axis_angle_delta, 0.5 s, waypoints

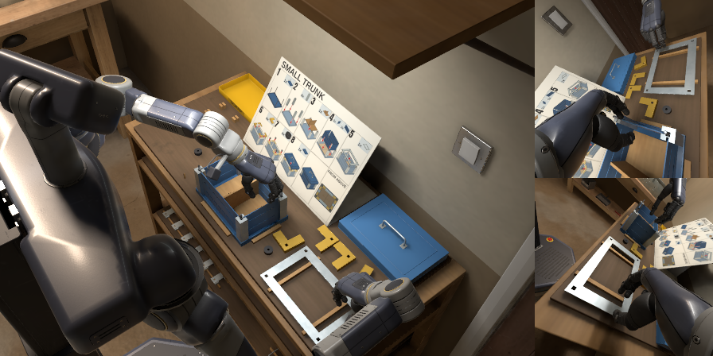R 462 -291 74, 0 0 -100, 5 100 0, 31, tips 15 23 124, 23 69 125, 6 69 125, -10 40 65, -22 39 59. L 459 56 154, 4 -2 -100, -68 73 -4, 32, tips 15 -23 125, 24 -71 125, 7 -71 125, -10 -40 66, -22 -39 59. Base. Camera -33 -646 1222, 38 53 -76, 81 -59 0

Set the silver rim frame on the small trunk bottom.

right position: 0.2 -0.8 -0.7; rotation: 0.05 0.03 1.00 2.2; gripper: 3.3; thumb: 0.0 -0.1 0.0; index: 0.0 0.2 0.0; middle: 0.0 0.1 0.0; ring: 0.0 0.0 0.1; little: 0.0 0.0 0.0
left position: -5.9 -15.1 -5.9; rotation: 0.00 0.05 1.00 35.2; gripper: 3.2; thumb: 0.0 0.0 0.0; index: 0.0 0.0 0.0; middle: 0.0 0.0 0.0; ring: 0.0 0.0 -0.1; little: 0.0 0.0 0.0
